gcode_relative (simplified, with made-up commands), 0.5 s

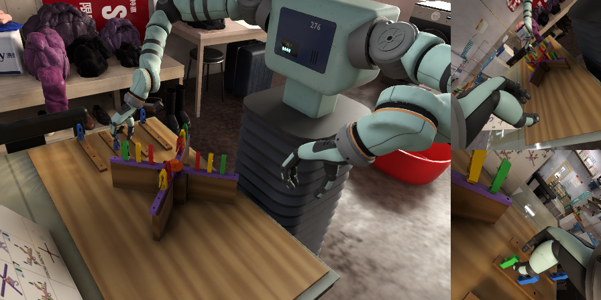R 472 -316 99, 0 0 -100, 100 0 0, 15, tips 12 20 105, 13 58 105, 5 36 62. L 417 336 341, 0 -1 -100, -34 94 -1, 31, tips 12 -18 104, 18 -61 105, 4 -62 105. Base. Camera 831 577 703, -56 -62 -55, -78 62 9

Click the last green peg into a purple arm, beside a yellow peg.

T1 G91 G1 X0.1 Y-0.4 Z-24.6 A0.0 B0.0 C0.0 S7.4
T1 M100 (thumb) 0.9 6.0 0.0
T1 M100 (index) 0.0 -4.9 0.0
